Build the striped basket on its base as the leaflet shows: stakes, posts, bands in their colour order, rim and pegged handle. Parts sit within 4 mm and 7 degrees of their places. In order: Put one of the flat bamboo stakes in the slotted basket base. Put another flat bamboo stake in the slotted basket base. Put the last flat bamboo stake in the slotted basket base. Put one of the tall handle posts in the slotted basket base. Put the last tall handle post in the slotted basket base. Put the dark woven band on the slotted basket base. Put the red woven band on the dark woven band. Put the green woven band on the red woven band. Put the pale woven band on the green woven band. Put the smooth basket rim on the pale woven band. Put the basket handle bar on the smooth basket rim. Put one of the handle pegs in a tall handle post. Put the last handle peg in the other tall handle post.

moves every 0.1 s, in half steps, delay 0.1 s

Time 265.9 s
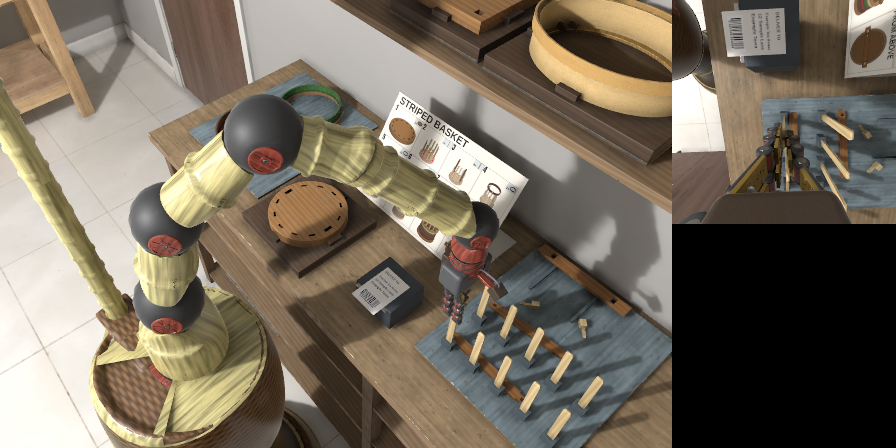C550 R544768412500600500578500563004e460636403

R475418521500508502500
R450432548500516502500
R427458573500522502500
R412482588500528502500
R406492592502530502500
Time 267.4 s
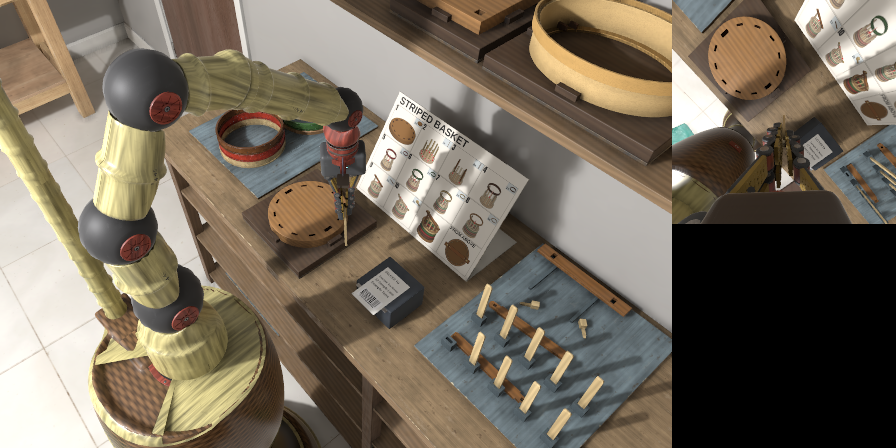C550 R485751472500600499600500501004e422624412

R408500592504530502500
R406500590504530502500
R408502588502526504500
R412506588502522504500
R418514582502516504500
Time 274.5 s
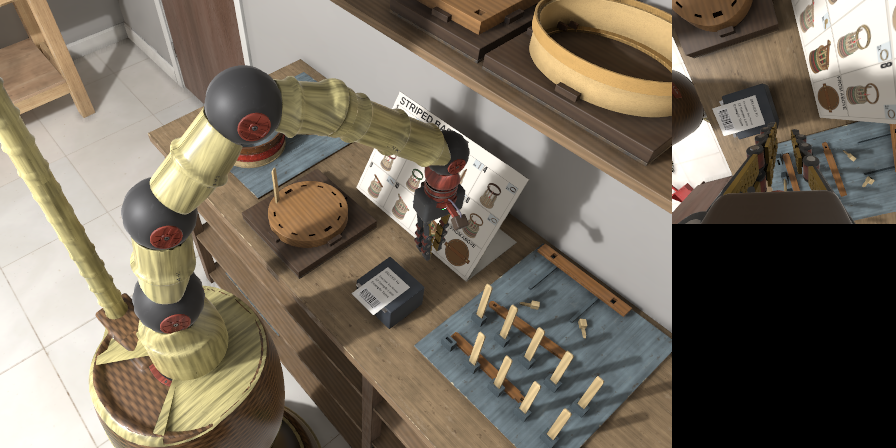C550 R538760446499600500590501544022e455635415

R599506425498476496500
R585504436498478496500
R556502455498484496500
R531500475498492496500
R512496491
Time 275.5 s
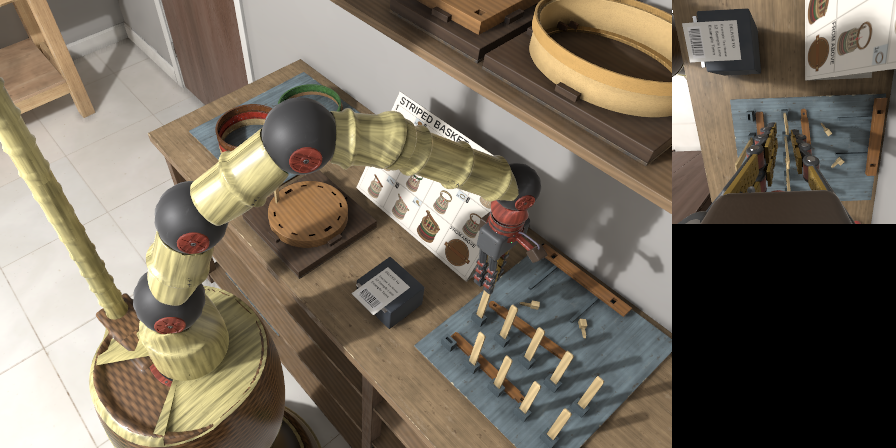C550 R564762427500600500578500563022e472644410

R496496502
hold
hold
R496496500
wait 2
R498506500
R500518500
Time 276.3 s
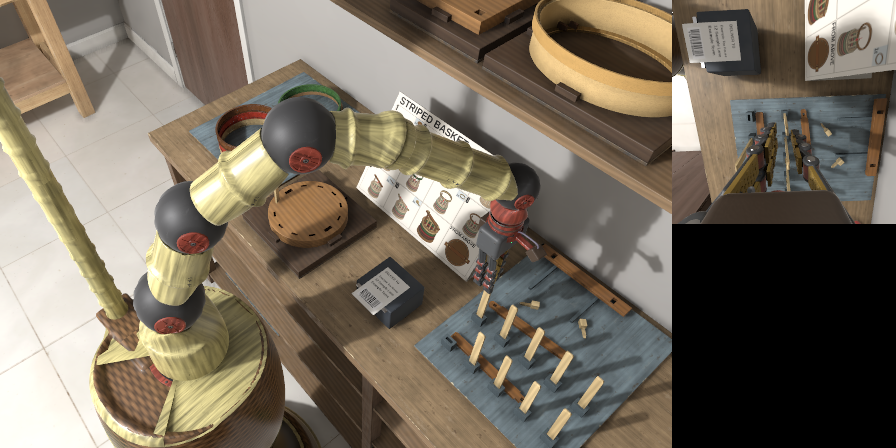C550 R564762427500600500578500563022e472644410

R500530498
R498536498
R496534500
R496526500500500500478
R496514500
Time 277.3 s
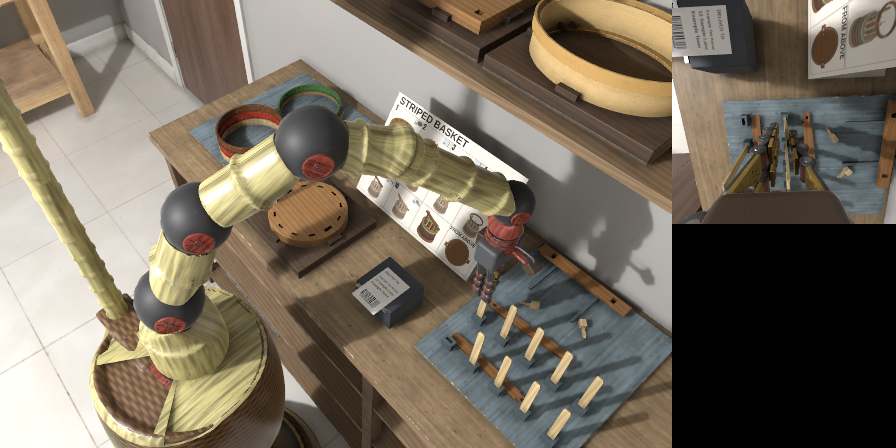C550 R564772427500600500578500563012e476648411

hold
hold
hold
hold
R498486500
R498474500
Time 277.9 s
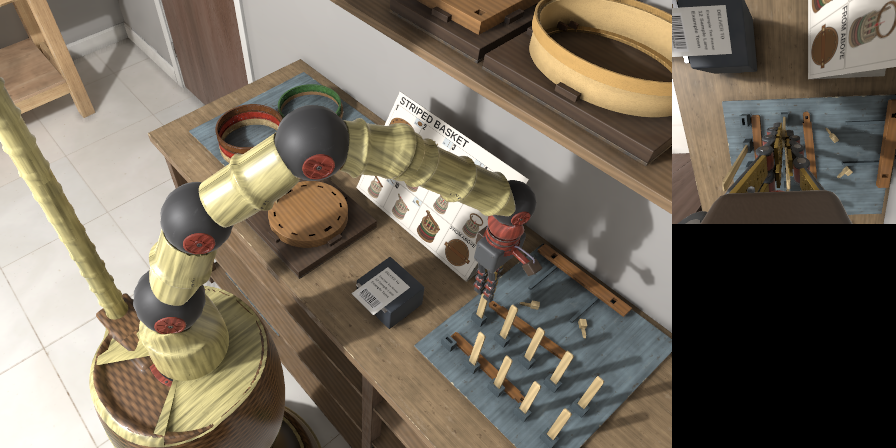C550 R564772427500600500578500563004e476648411

R498460500
R494452500
R488434507500496500500
R479418517500494500500
R456428540500486500500
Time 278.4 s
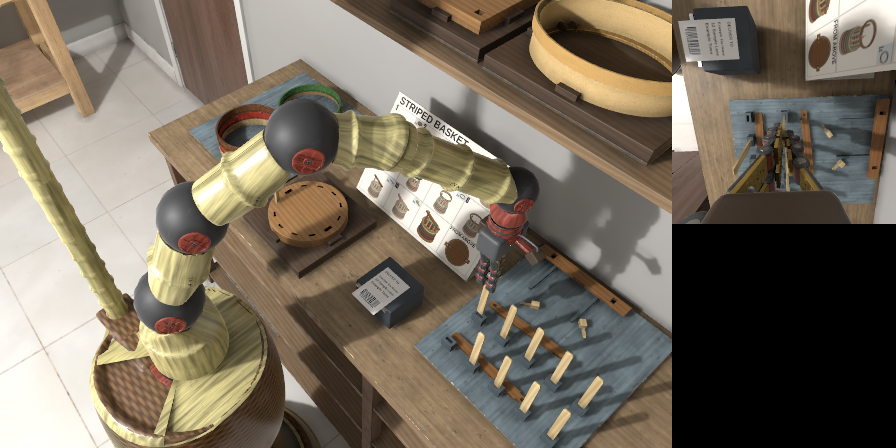C550 R563762428500600500577500564004e472644410

R429452565500478500500
R412478582500472500500
R406490588502470502500
R404496588502470502500
R406498586502470502500
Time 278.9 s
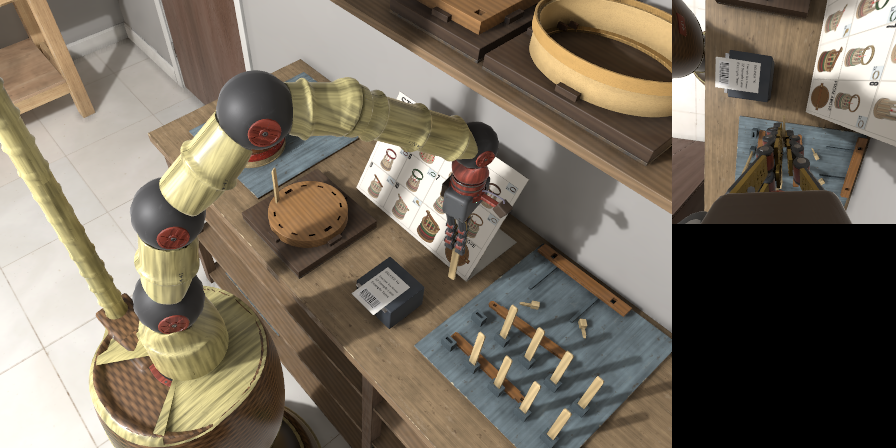C550 R545751445501600500563499578004e456634415

R404498588502470502500
R404498588502470502500
R404496588502468502500
R404498588502468502500
R406498588502470502500
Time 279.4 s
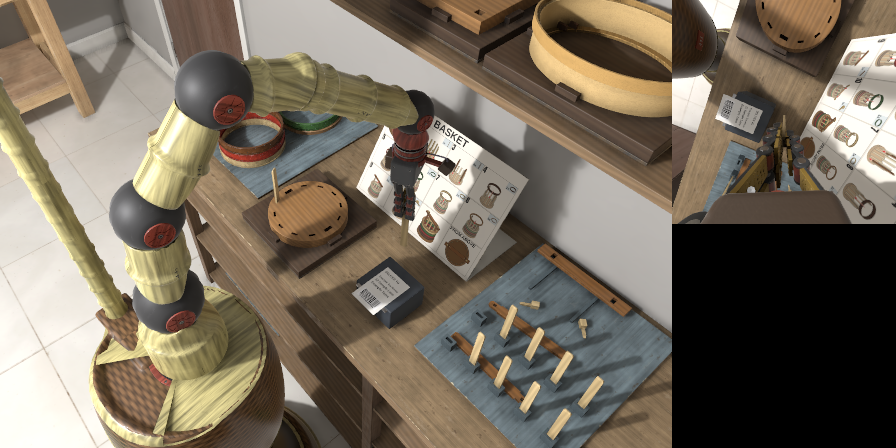C550 R519751469501600500538499593004e442630420

R406498588502470502500
R406498588502470502500
R404498586502470502500
R404498586504470502500
R406498588504470502500
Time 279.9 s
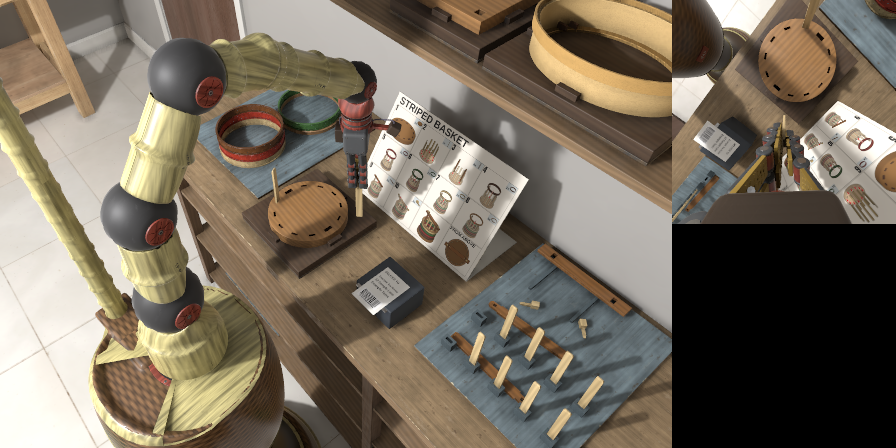C550 R494751493501600500510500599004e432629426

R408502586502472502500
R410508584502476502500
R415514578502482504500
R425520569502490504500
R444518553502496502500
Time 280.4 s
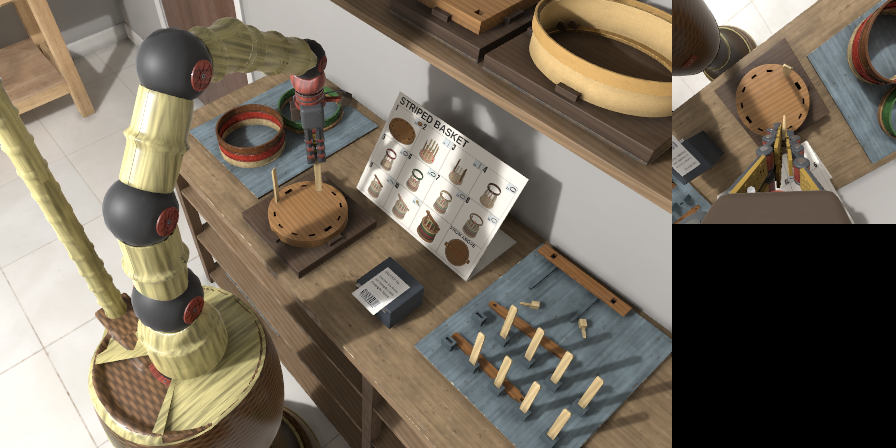C550 R469753516501600501487499599004e426631436

R463514534
R483506515
R494500502
hold
hold
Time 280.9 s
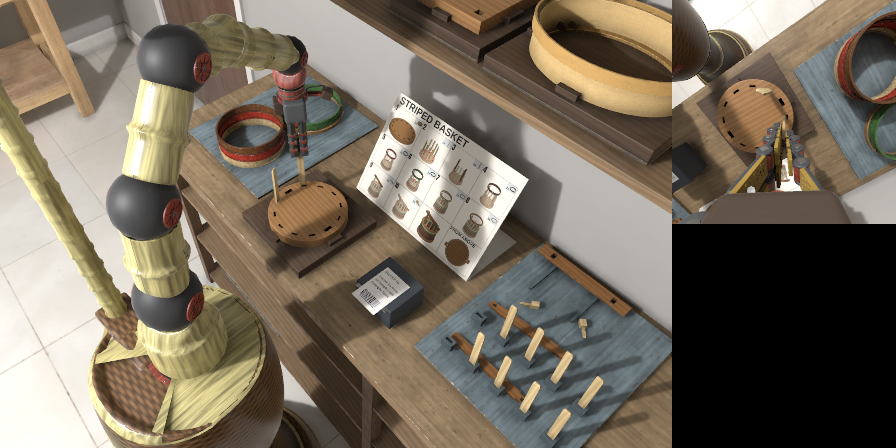C550 R460757525500600501485499599004e425633441

hold
hold
Re504494510
R502496494502498500500
hold
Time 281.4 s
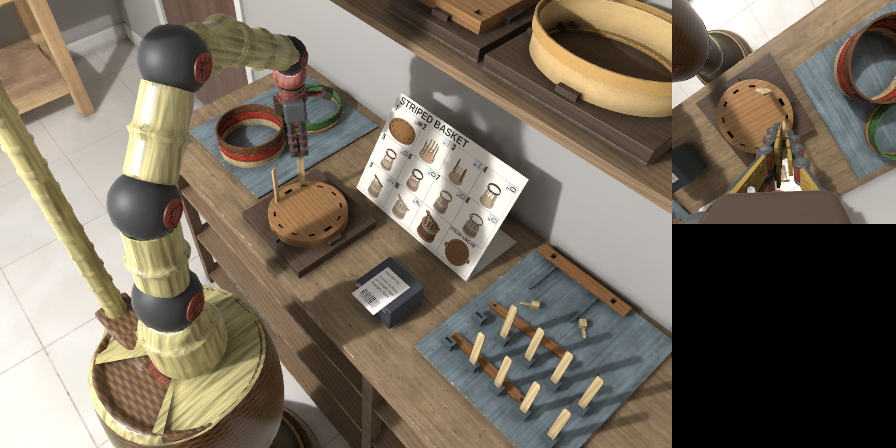C550 R460757525500600502485498599004e425633441

R502496496500500500500
hold
hold
R500496500
R500498502
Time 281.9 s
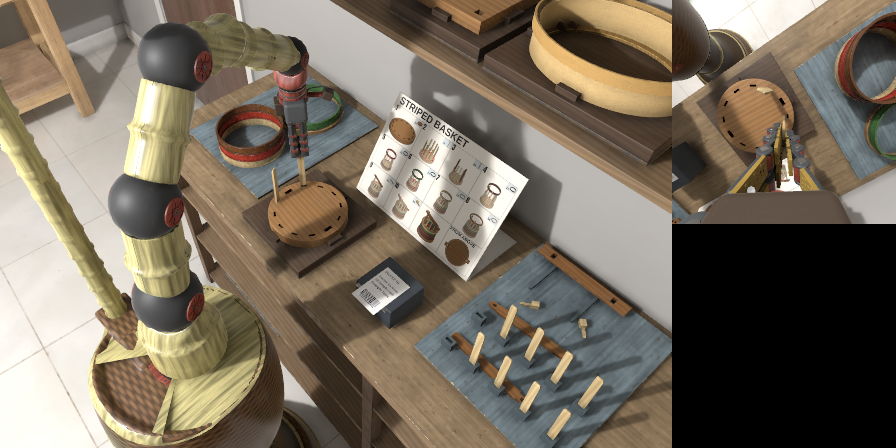C550 R460757525500600502484498599004e425632441

R500502506
R500504506
R500504506
R500506504
R500506500
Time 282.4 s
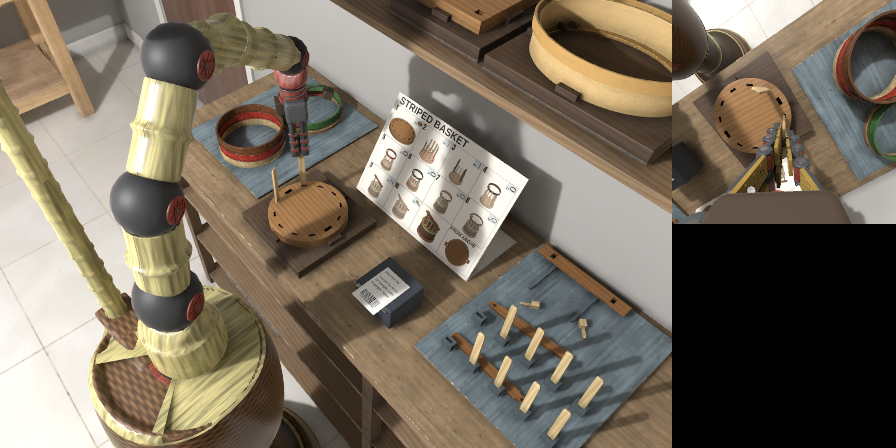C550 R460758527500600502484498599004e426633443

R500506496
R500508496
R500508496
R500508496
R500508496
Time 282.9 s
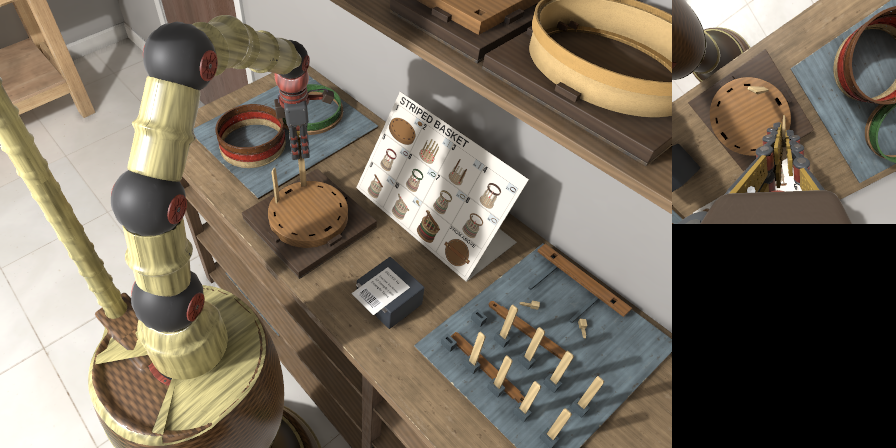C550 R460761527500600502484498599004e426634445

R500508498
R500508498
R500508496
R500508496
R500506496
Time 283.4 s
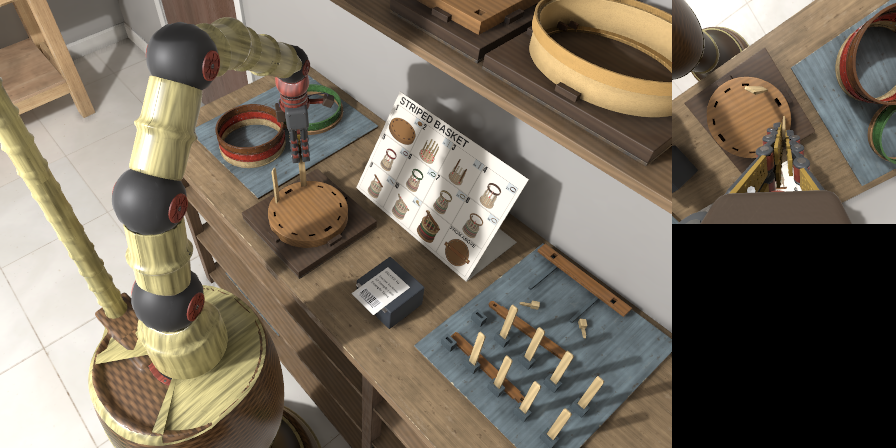C550 R460764527500600502484498599004e427635446

R500502498
hold
hold
R500496496500500500516
hold
hold
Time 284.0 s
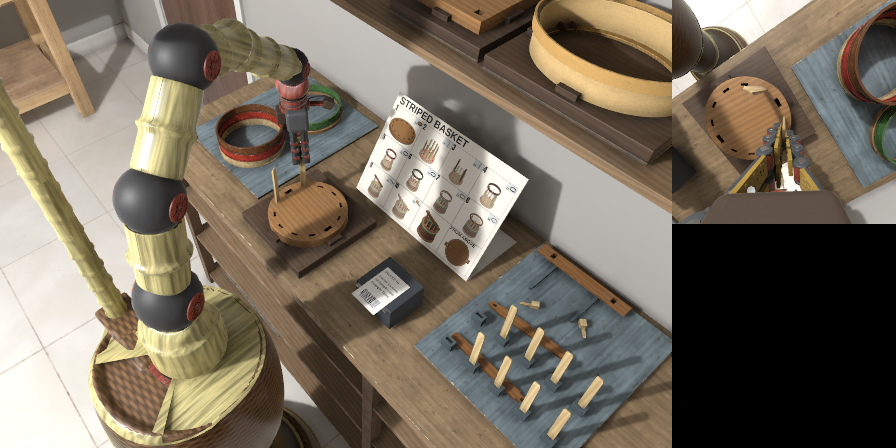C550 R460766527500600502484498599004e427636447

hold
hold
hold
hold
R500484498
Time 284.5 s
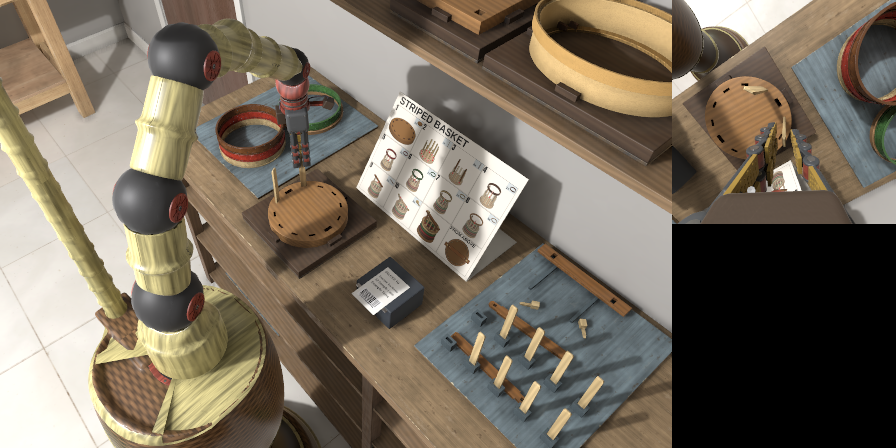C550 R460766527500600502484498599022e427636447

R500468496
R504450492
R509440486502502500500
R528452459500510500500
R553480426500518500500
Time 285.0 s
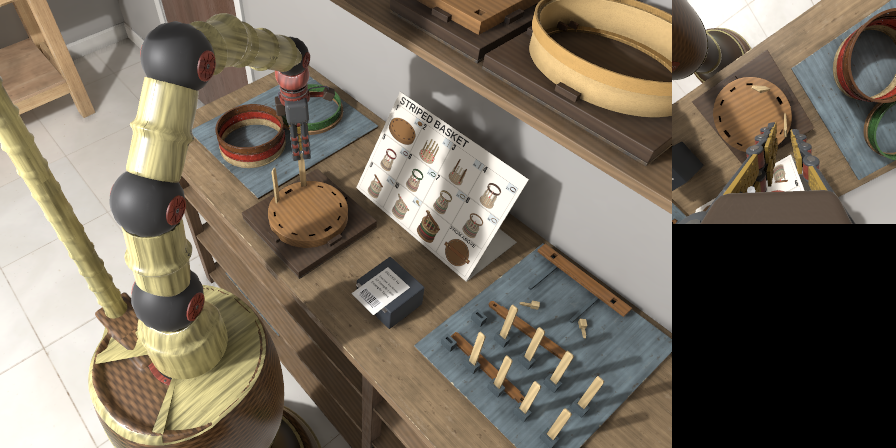C550 R461757526500600502485498599022e426633442

R572500403500522500500
R577504392498524500500
R577504390498524500500
R575504393498524500500
R577502392498524500500
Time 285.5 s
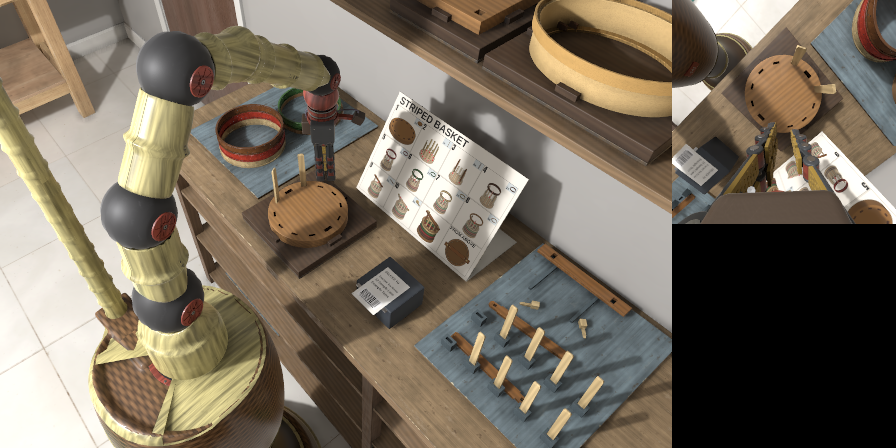C550 R481755499499600503507498600022e429628426

R577504390498526498500
R577504390498526498500
R577504390496524498500
R579504390496524498500
R579504390498526498500
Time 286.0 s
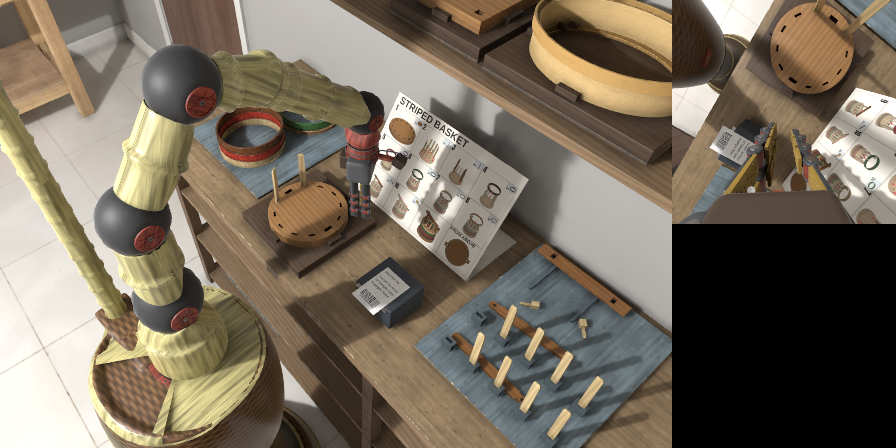C550 R500757473499600502528498596022e433628418

R577504390498526498500
R577506390496524498500
R577506392496524500500
R577504392498524500500
R577504392498524498500
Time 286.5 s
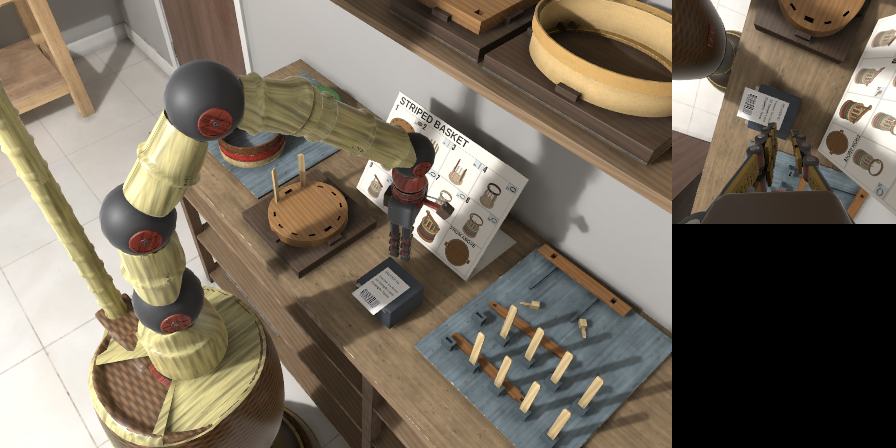C550 R524759441499600502551499586022e445630410

R575504391496526498500
R575504393496526498500
R577504392498524498500
R575504397498524498500
R568504403496522498500
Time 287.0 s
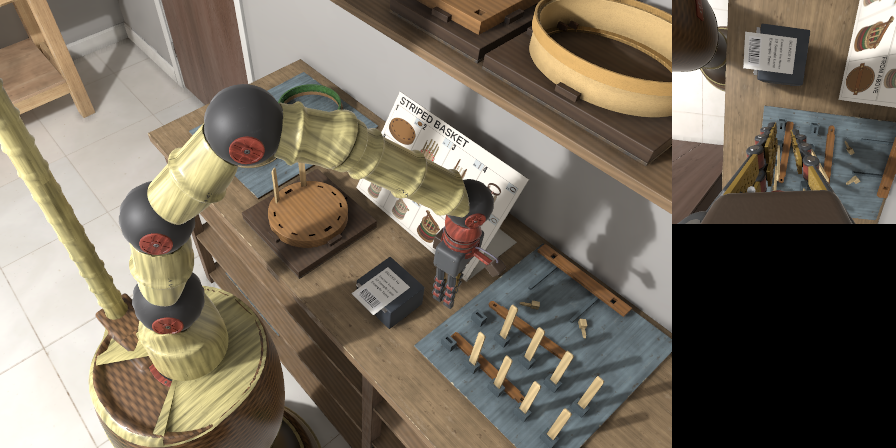C550 R543760415499600502568499573022e456634403

R551502426496518498500
R534500450498512498500
R517498475498506498500
hold
hold
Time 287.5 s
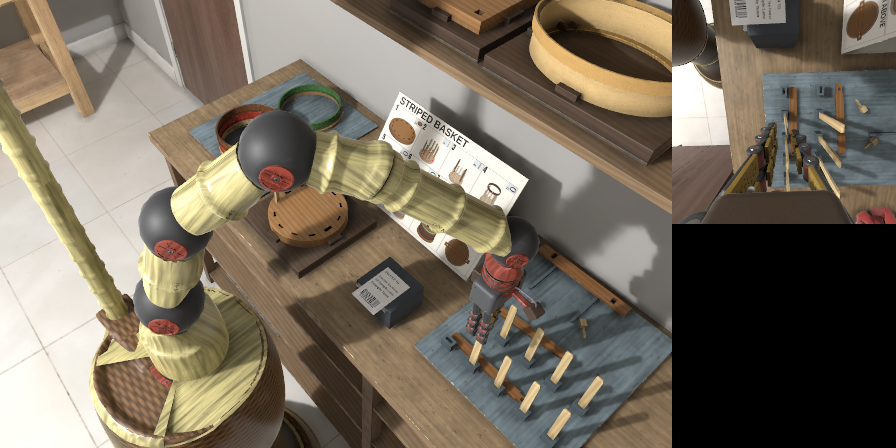C550 R556762398499600501578500563022e466639397

hold
hold
hold
R496496502
hold
hold
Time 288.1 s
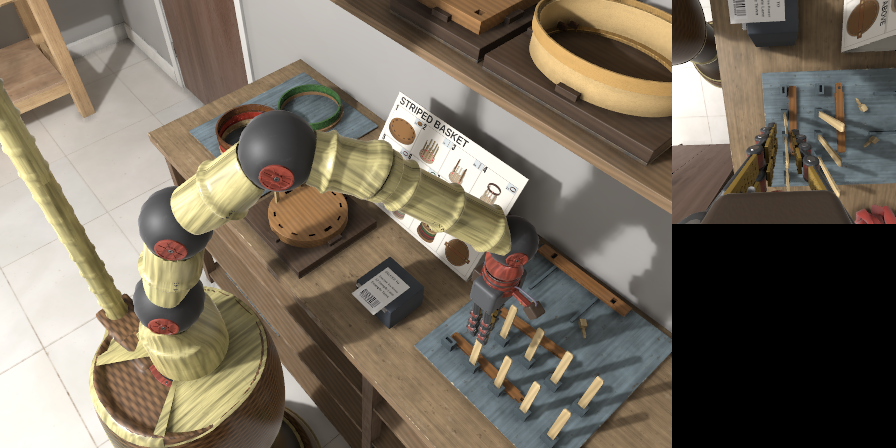C550 R556762398500600500578500563022e466639398

hold
R496508500
R496520502
R496532502
R498538500
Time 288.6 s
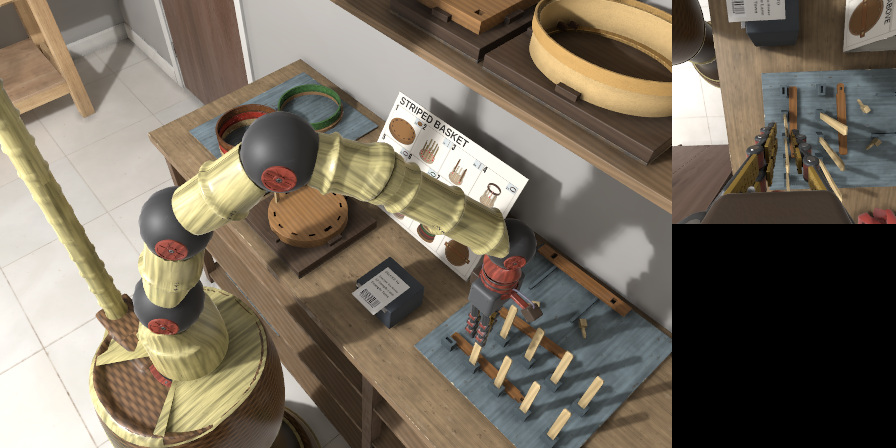C550 R556766398500600500578500563022e467640398

R496536500
R496526500500500498478
R496510500
hold
hold
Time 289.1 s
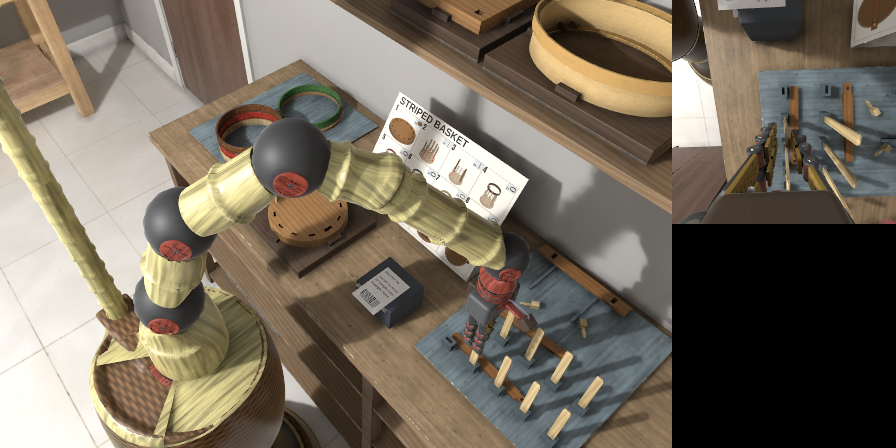C550 R555773398500600500578500563022e470643398

hold
hold
hold
hold
hold
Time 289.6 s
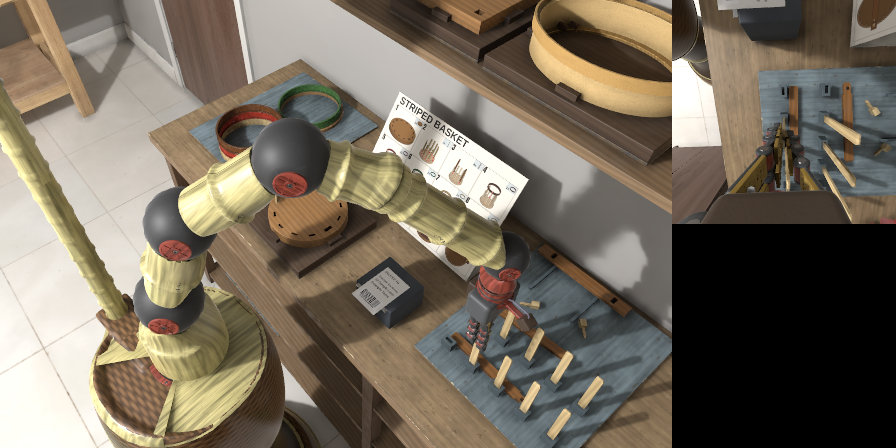C550 R555772398500600500578500563004e470643398

hold
R498494500
R498484500
R498472500
R496460500
R494450500
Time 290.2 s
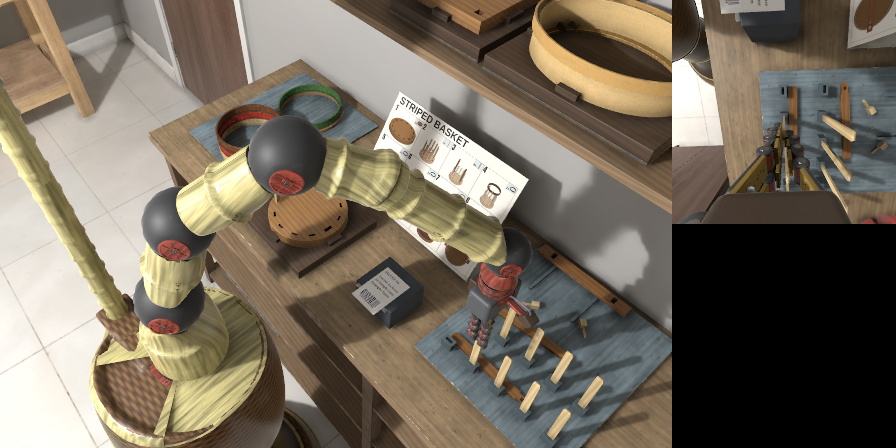C550 R555769398500600500578500563004e468642398

R488432507
R479420519500504502500
R454430544500508500500
R429456567500510500500
R412478582500512502500
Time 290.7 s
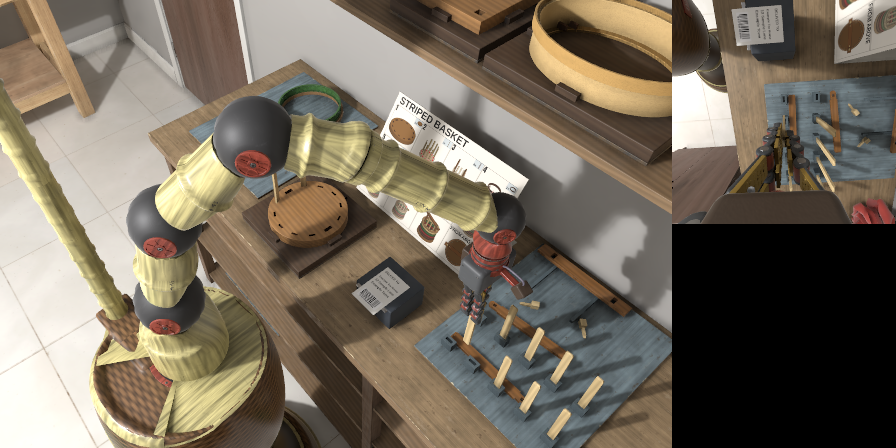C550 R548752405501600500580499560004e458634399

R408490586500514502500
R408498586502514502500
R408500586502512504500
R408498586502512504500
R408496588502514502500
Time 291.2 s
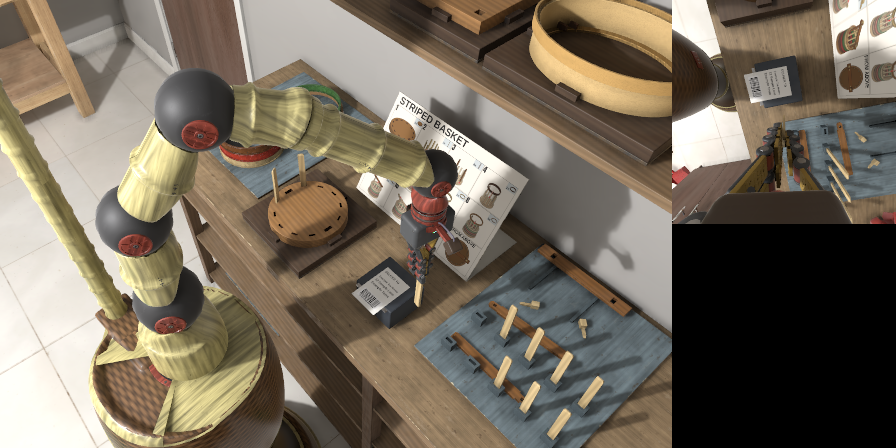C550 R524751428500600499587500550004e439627405

R406496588502514502500
R404498588502514502500
R406500588502514502500
R408498586502514504500
R408498586502514504500
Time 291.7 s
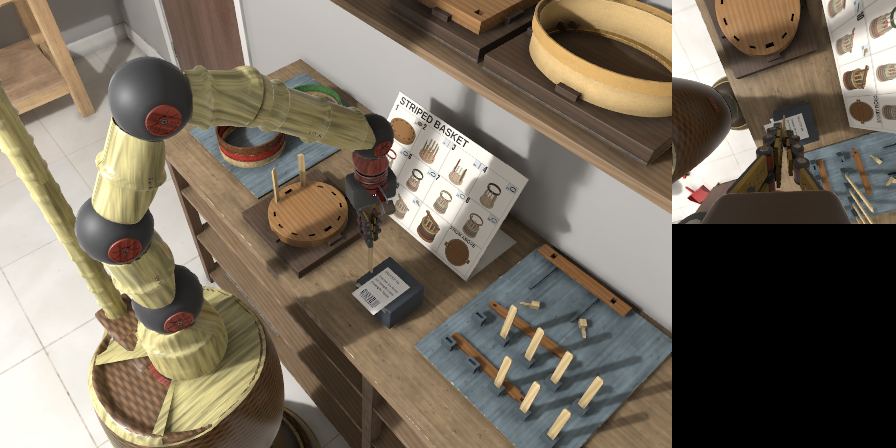C550 R499751452500600499593500537004e425624408

R408498586502514502500
R406498588502514502500
R406498588502514504500
R408498586502514504500
R410500586504512504500
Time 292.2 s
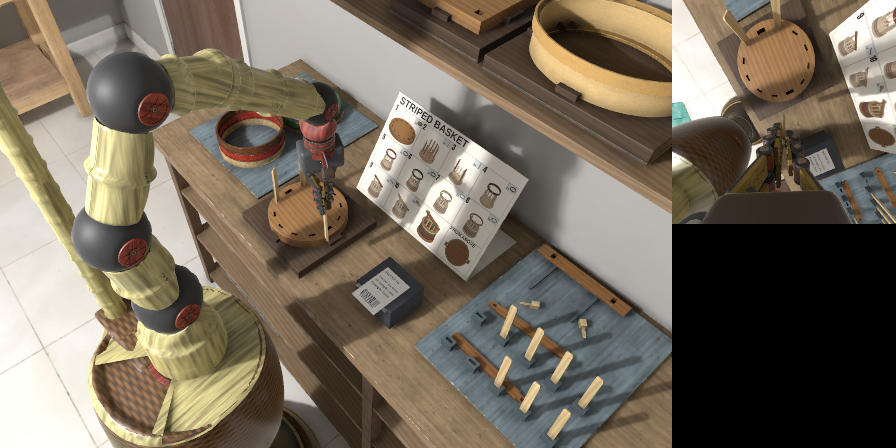C550 R474751475500600498597501525004e418624410

R410504584504512504500
R412510582502510504500
R419516576502506502500
R429522565502504502500
R448518548
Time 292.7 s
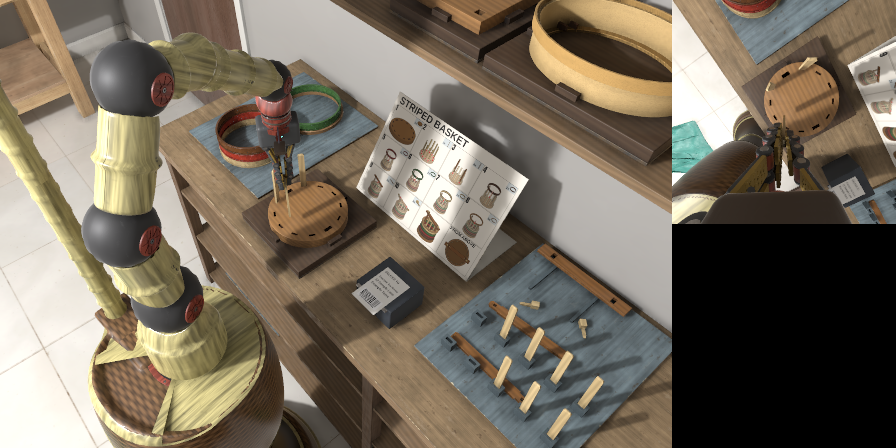C550 R451754497499600498599501516004e416625419

R467512530
R484506511
Re505492512
hold
hold
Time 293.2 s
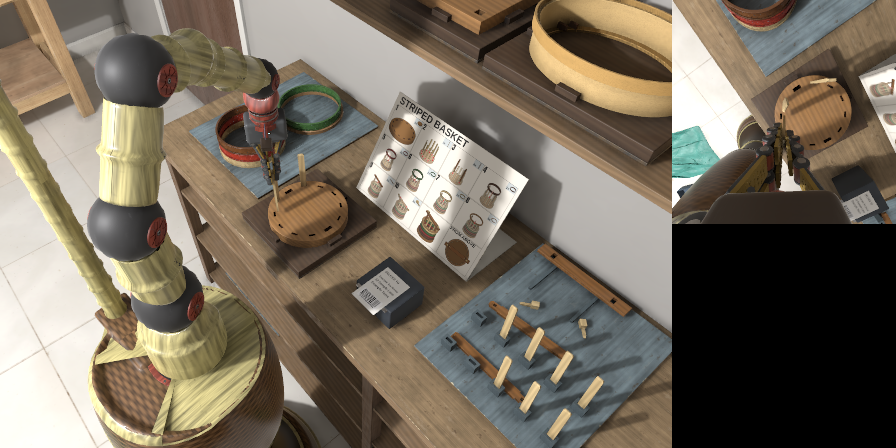C550 R445757503498600499599502516004e416626424

hold
R496500498
R492502496
R490502496
R492502496
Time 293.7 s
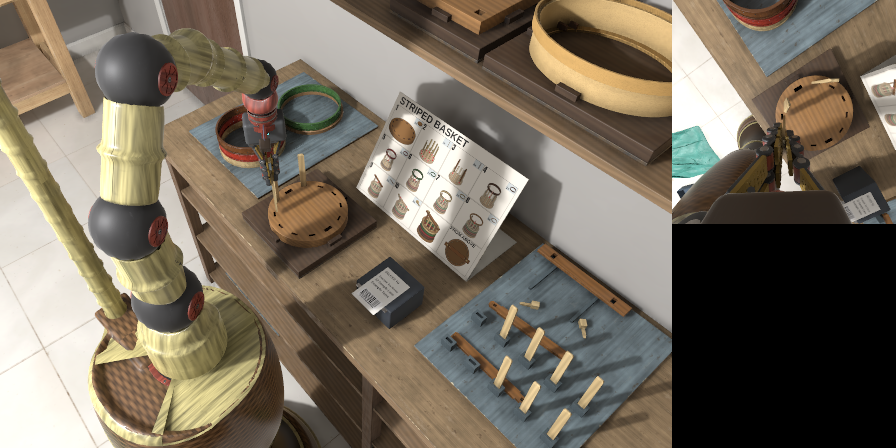C550 R443758503498600499599502516004e416626425

R494504496
R496508496
R498510496
R500508498
R500508498502500500500
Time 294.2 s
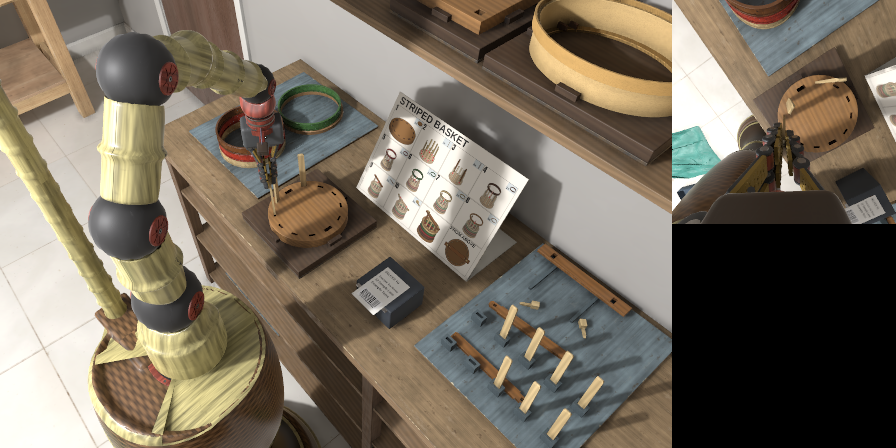C550 R442760503498600499599502516004e416626426

R500508496
R500508496
R500506498
R500508498
R500508498
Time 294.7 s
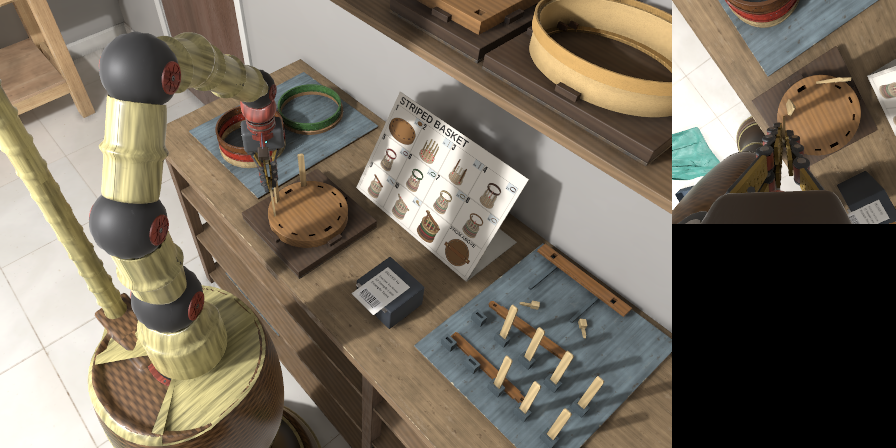C550 R442763503498600500599502516004e417627427

R500508496
R500506496
hold
hold
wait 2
R502498496
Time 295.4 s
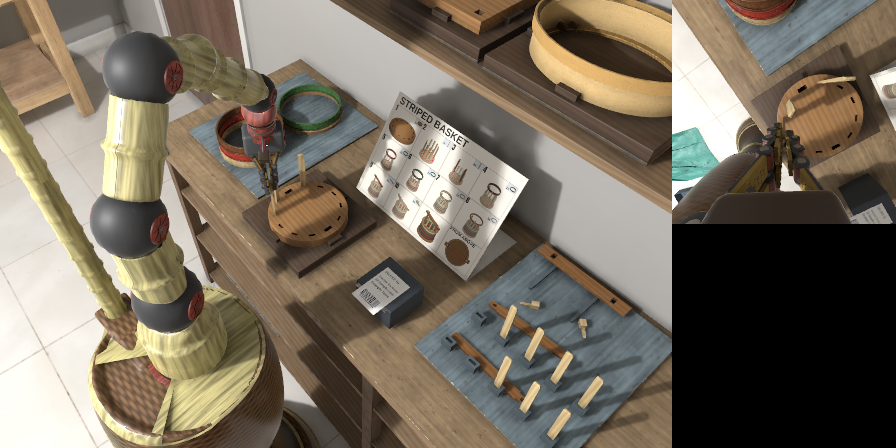C550 R442765503498600500599502516004e417628428

R502498494
hold
hold
R500496496498500500516
hold
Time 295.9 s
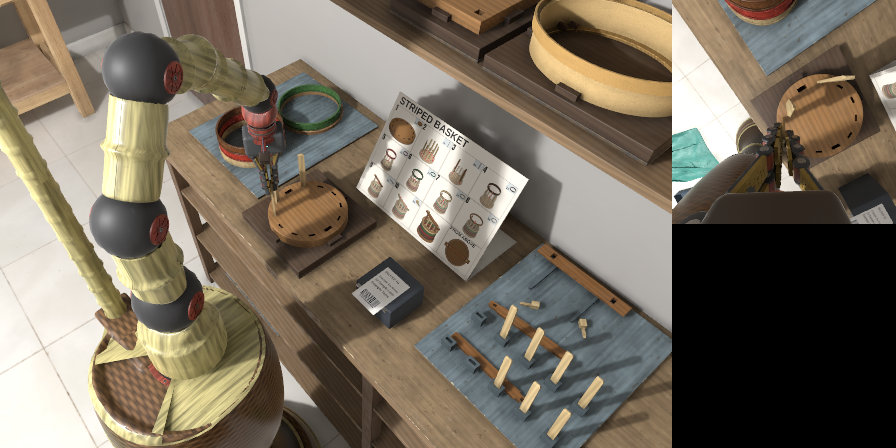C550 R442765503498600500599502516004e417628428

hold
hold
hold
hold
hold
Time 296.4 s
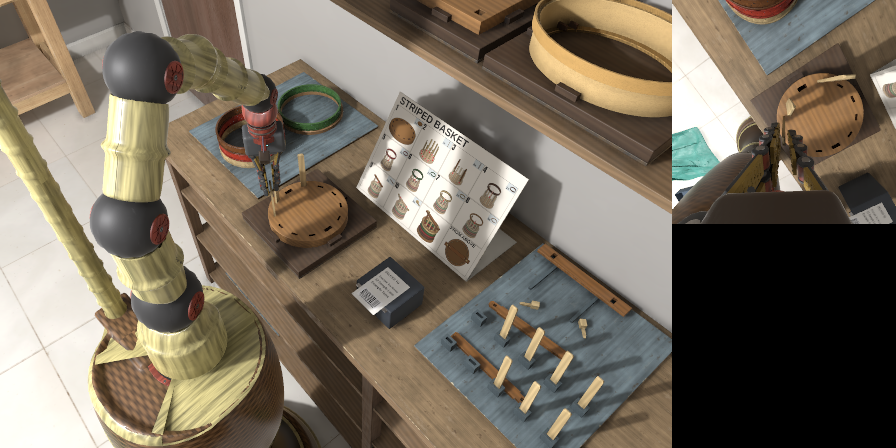C550 R442765502498600499599502516016e417628428

hold
hold
R500486498
R500468496
R506450494
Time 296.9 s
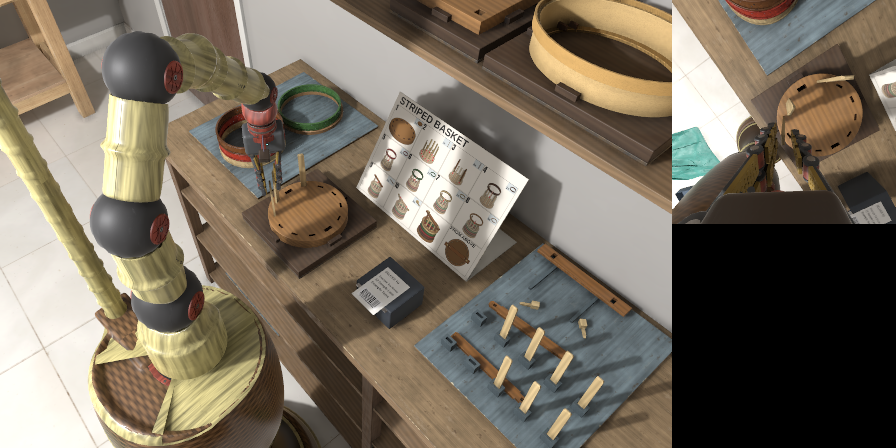C550 R442764503498600499599502516022e417628428

R512438489
R539454470500496500500
R574482447500490500500
R599500431500488500500
R607504427500488498500
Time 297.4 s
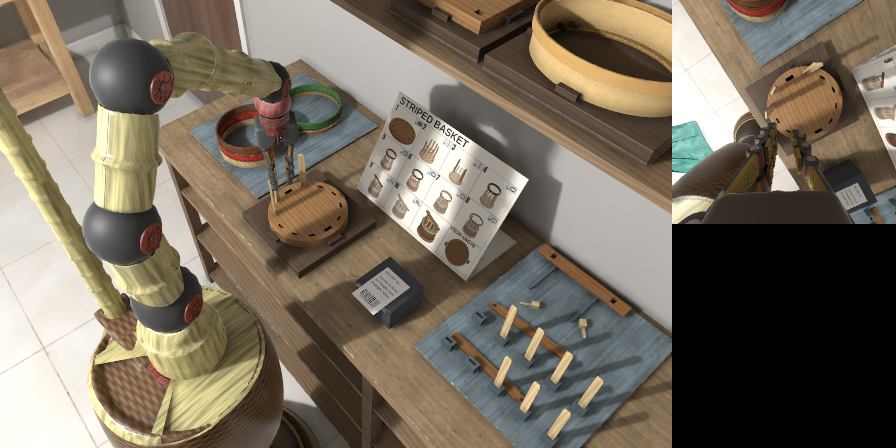C550 R454754495498600500598502520022e416625419

R609504425500488498500
R607504423498488498500
R609504423498488496500
R609504423500488496500
R609506423498488496500
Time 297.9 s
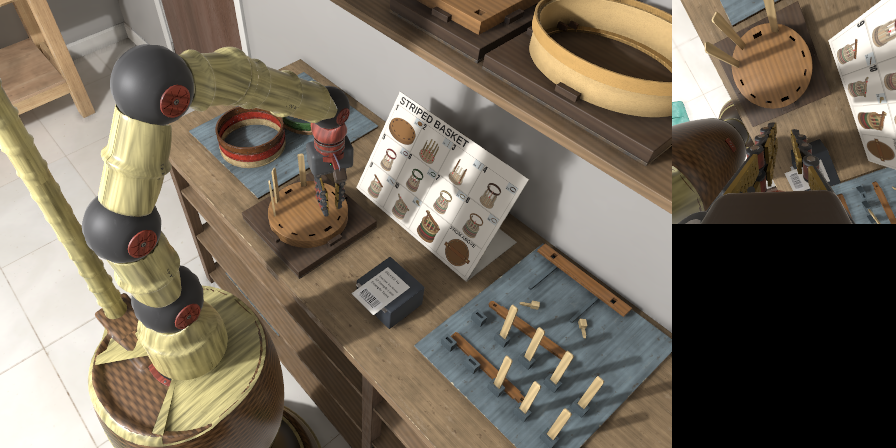C550 R486756474498600501595502532022e426625415

R609506423498488496500
R611504423498488496500
R609504421498488496500
R609506421498488498500
R609506423498486498500
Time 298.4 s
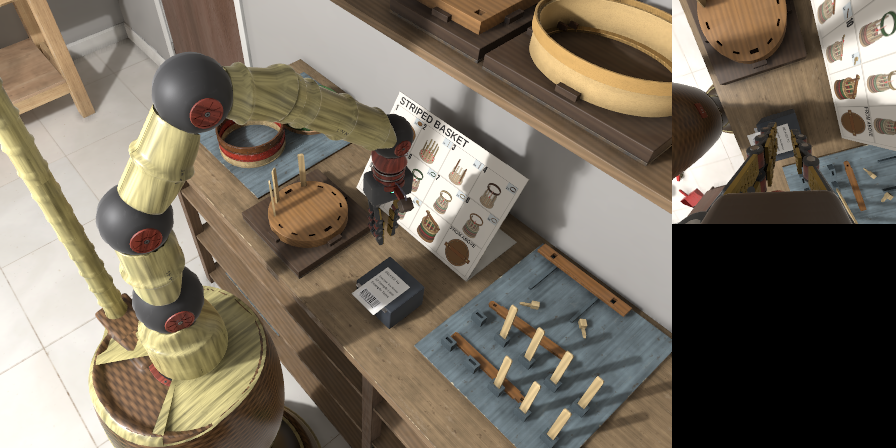C550 R512757456498600500591502542022e437628415

R609506423500486496500
R607504425500488496500
R607504423498488496500
R607504425498488496500
R607506425498488496500
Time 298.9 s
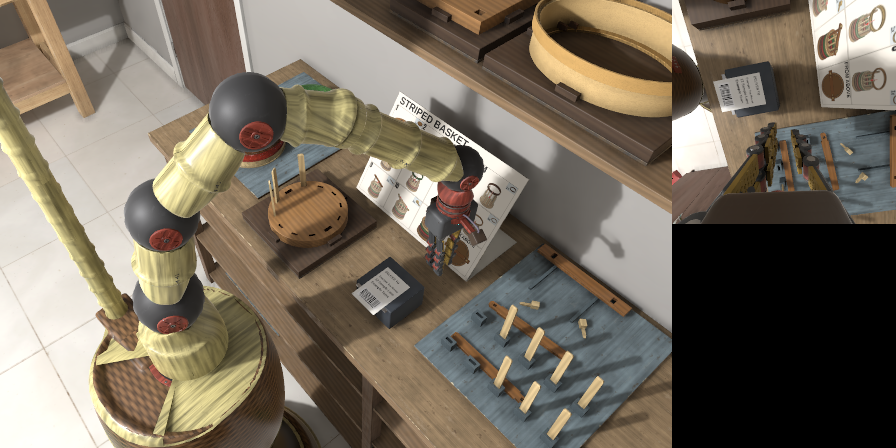C550 R542759435498600500585501553022e455634412

R607504425498488496500
R601506429500488496500
R595504434500488498500
R574502449498492498500
R549500466498494496500
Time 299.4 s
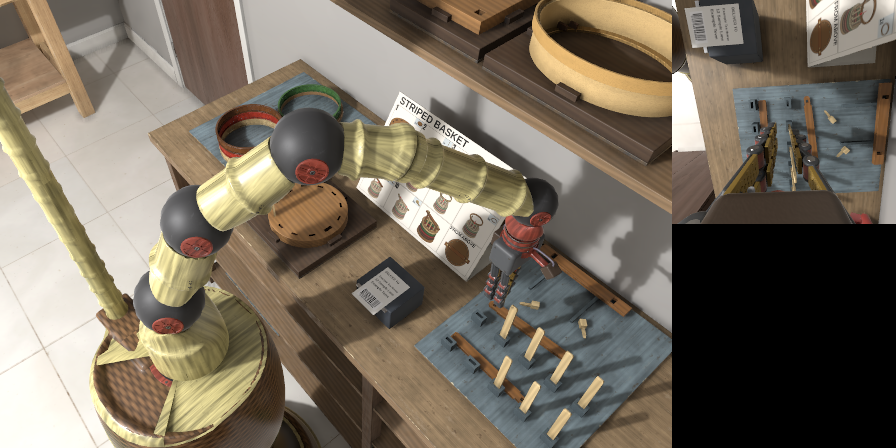C550 R570761417499600501579501562022e475645406

R521498483
hold
R498498500
hold
hold
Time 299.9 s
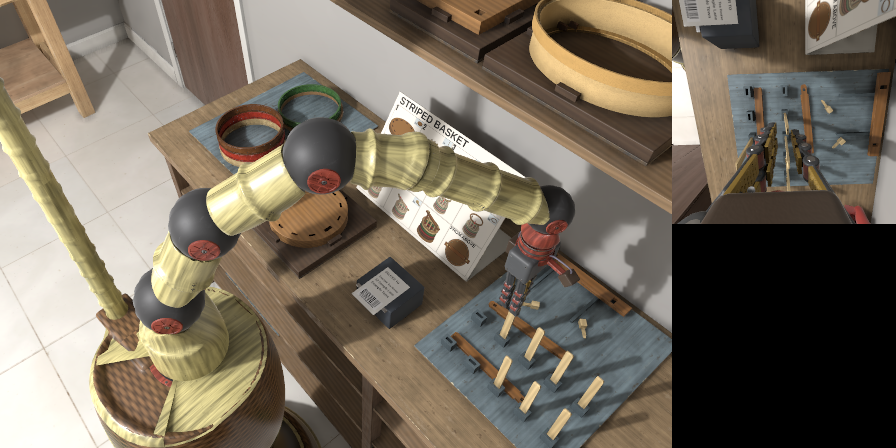C550 R575761413500600500578500563022e479648404

hold
R496496502
R494496504
hold
R496496500
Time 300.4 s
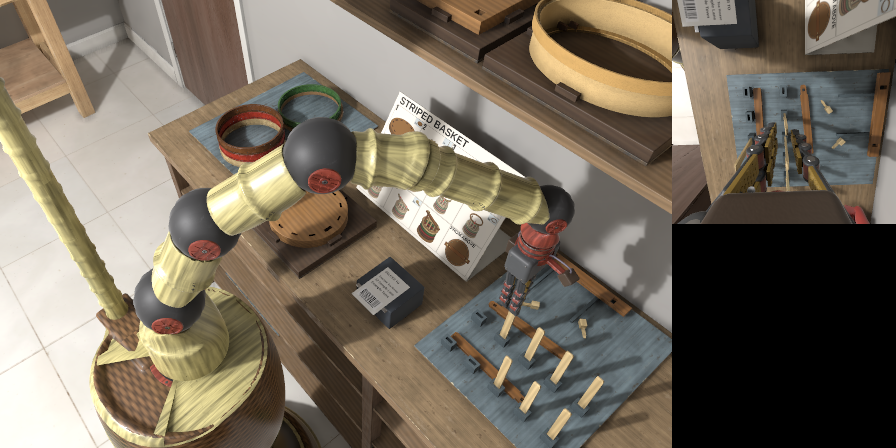C550 R575762414500600500578500563022e479648405

hold
hold
R498508500
R500520498
R498532498
R498536500
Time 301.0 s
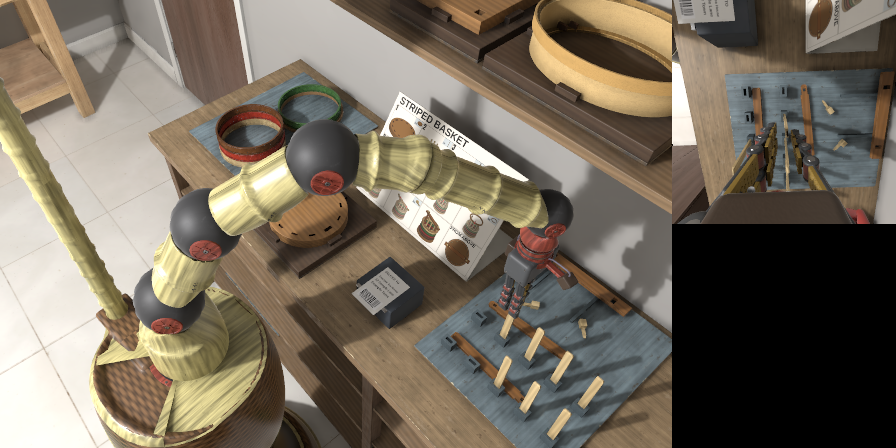C550 R575765414500600500578500563022e480650405

R498534500
R498524500500500500478
R496510500
R496500500
hold
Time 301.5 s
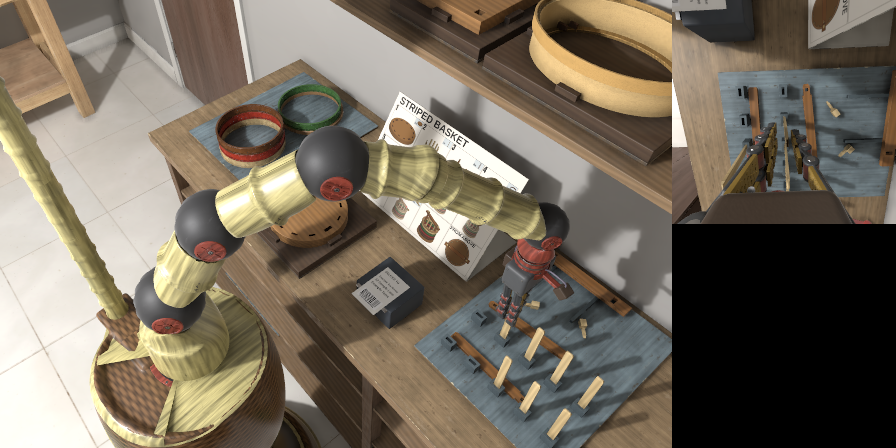C550 R575772414500600500578500563022e483653405

hold
hold
hold
hold
hold
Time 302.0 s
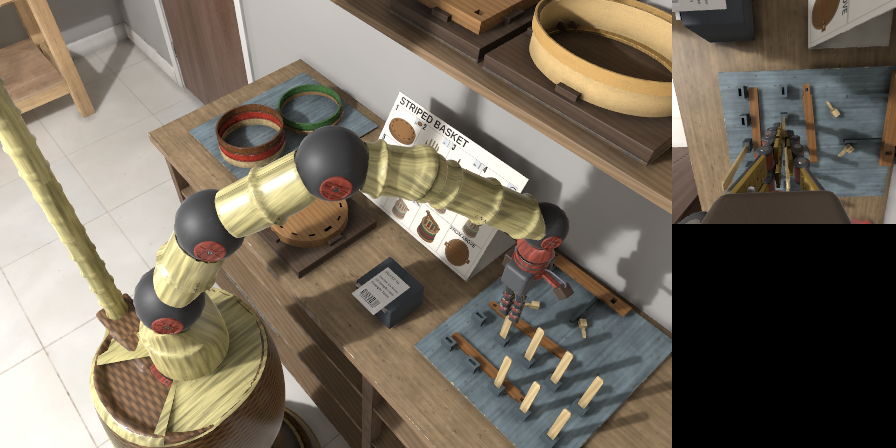C550 R575772414500600500578500563004e483653405

hold
R496494500
R496484500
R496472500
R498460500
R496450500
